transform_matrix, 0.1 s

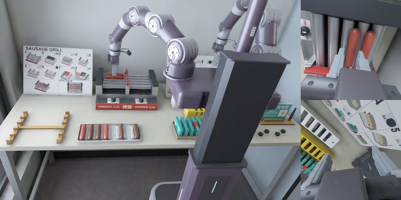R 494 -185 1101, 0 0 -100, 87 -50 1, 94. L 502 470 987, 1 0 -100, 100 -1 1, 30. Base. Camera -786 457 1610, 83 -16 -53, -12 -99 10
right matrix: 0.500 0.866 0.005 0.494 0.866 -0.500 -0.002 -0.185 0.000 0.005 -1.000 1.101; gripper: 0.094
left matrix: 0.008 1.000 0.006 0.502 1.000 -0.008 0.005 0.470 0.005 0.006 -1.000 0.987; gripper: 0.030
base: 0.000 0.000 0.000

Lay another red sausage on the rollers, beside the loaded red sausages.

right matrix: 0.500 0.866 0.006 0.494 0.866 -0.500 -0.001 -0.185 0.002 0.006 -1.000 1.101
left matrix: 0.122 0.993 0.006 0.471 0.993 -0.122 0.003 0.471 0.004 0.005 -1.000 1.005
